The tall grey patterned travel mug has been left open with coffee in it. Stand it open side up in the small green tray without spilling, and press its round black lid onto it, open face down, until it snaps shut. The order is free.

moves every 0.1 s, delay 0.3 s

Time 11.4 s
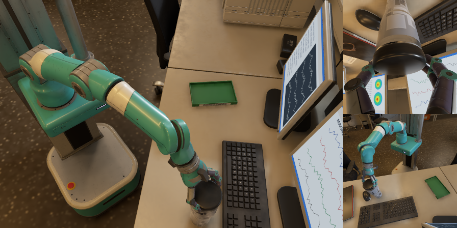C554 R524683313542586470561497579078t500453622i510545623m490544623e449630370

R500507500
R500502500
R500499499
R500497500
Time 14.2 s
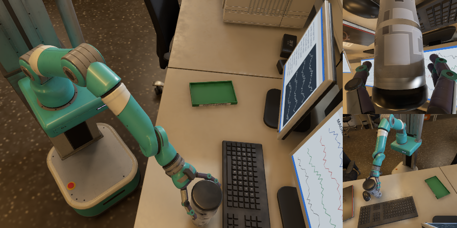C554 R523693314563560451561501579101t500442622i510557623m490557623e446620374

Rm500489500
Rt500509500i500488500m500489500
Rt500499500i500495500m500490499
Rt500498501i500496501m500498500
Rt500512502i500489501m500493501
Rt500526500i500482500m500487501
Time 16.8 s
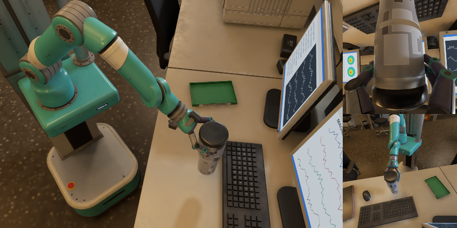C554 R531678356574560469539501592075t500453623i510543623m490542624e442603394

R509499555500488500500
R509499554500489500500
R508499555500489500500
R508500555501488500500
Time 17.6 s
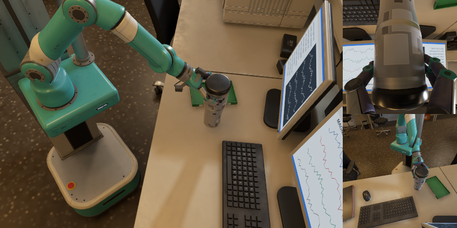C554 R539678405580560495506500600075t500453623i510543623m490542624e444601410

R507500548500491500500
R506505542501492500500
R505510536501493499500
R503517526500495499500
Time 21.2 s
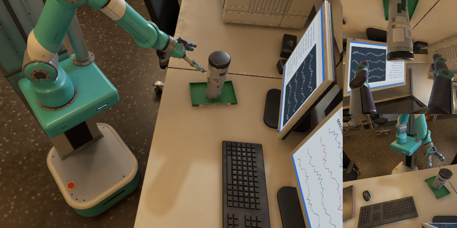C554 R525676441578560517479500598106t500436622i510563623m490563623e435595422

hold
hold
hold
hold
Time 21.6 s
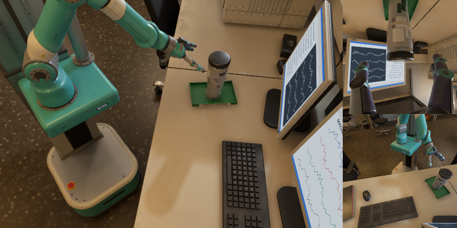C554 R525676441578560517479500598106t500436622i510563623m490563623e435595422

done
